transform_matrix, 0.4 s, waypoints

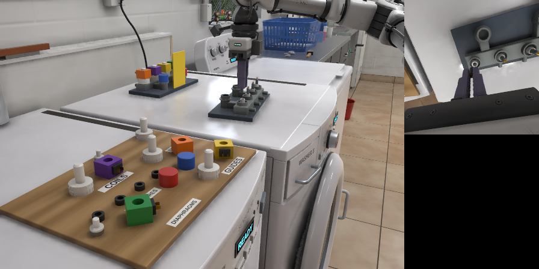R 682 -174 98, -1 0 -100, 11 -99 -1, 7. Base. Camera 342 712 317, 43 -83 -36, -89 -46 0
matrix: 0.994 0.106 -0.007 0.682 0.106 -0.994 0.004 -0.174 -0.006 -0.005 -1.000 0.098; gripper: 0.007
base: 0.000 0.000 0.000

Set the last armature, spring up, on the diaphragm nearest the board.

matrix: 0.991 0.135 -0.009 0.681 0.135 -0.991 0.001 -0.181 -0.008 -0.002 -1.000 0.087; gripper: 0.000
